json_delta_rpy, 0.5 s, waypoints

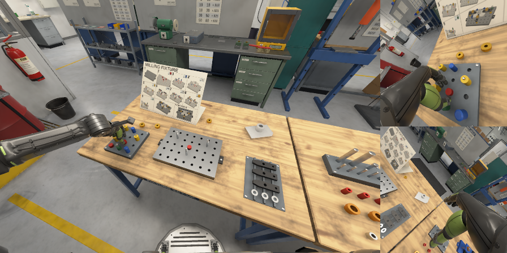R 310 -470 476, 0 0 -100, 100 0 0, 96, tips 15 -12 123, 21 106 124, 4 106 125, -13 107 122, -28 104 102. L 518 329 58, -1 0 -100, -94 -34 1, 30, tips 15 -24 124, 24 -69 126, 7 -69 125, -10 -40 66, -21 -39 59. Base. Head -1 46. Camera 102 -2 572, 69 -1 -72, -2 -100 0

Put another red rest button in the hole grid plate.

{"right": {"position": {"x": 0.3, "y": -0.5, "z": -0.2}}, "left": {"position": {"x": 0.4, "y": 1.9, "z": -21.9}, "rotation": {"roll": 0.1, "pitch": -0.2, "yaw": 0.1}, "thumb": {"thumb_x": -0.1, "thumb_y": 0.0, "thumb_z": 0.0}, "index": {"index_x": 0.0, "index_y": -0.1, "index_z": 0.0}, "middle": {"middle_x": 0.0, "middle_y": -0.1, "middle_z": 0.0}, "ring": {"ring_x": 0.0, "ring_y": -0.1, "ring_z": 0.1}, "little": {"little_x": 0.2, "little_y": 0.0, "little_z": 0.1}}, "base": {"forward": -0.1, "left": 0.0, "turn_left": 0.0}}
